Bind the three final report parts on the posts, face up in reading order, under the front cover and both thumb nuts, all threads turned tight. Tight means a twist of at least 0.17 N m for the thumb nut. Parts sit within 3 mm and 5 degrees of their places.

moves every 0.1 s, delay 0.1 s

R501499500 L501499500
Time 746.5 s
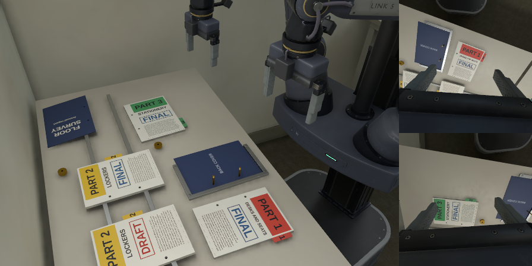C541 R502642502500600500559500420110e568564541 L548619406500600500559500420110e626565412

R501500500 L501500500
Re499497499 Le500497500
Re498493499 Le500493499
Re497489498 Le501490499
Re496487498 Le500487499
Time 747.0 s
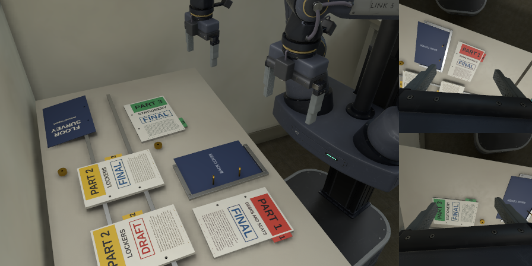C541 R502642502501600500559499420110e567563540 L548619406500600500559500420110e626563412

R501500500e496485497 Le500485499
Re495483497 Le500483499
Re494481496 Le499481499
Re493480496 Le499480498
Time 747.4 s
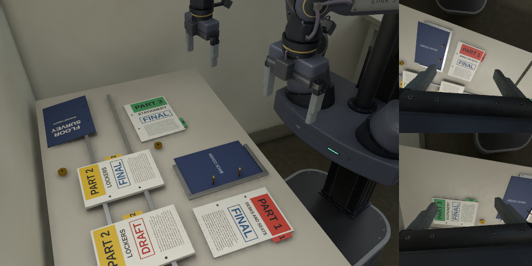C541 R502642502501600500560499420110e565557539 L548619406500600500559500420110e626557412

Re492480495 Le498480498
Re491480495 Le498480498
Re491481495 Le497481499
Re491481495 Le497481499
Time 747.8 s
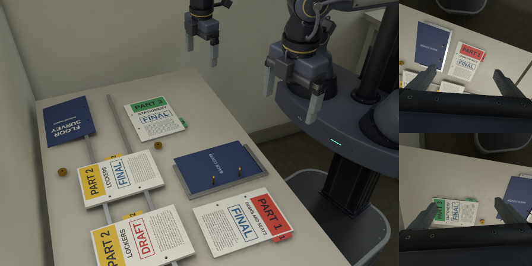C541 R502643502501600500559499420110e562548537 L548619406500600500559500420110e625549411

Re490481495 Le496481499
R501499500e491484495 Le496484498
Re492486495 Le497486499
Re494490496 Le497489499
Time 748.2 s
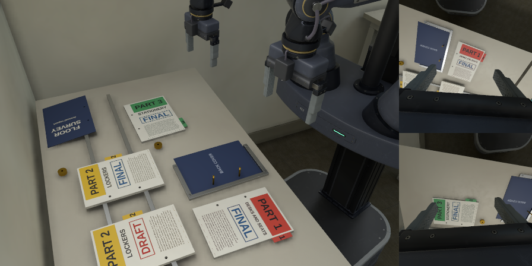C541 R502643502501600500559500419110e558540535 L548619406500600500559500420110e624541410

R501498500
Re497495499 L502498500e499495499
hold
hold
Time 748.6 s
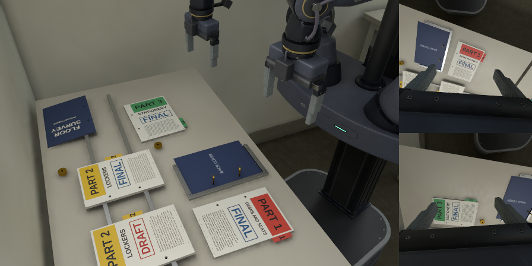C541 R502643502501600500559499420110e556537534 L548619406500600500559500420110e623538410

L501500501
hold
L501499500
B500499500
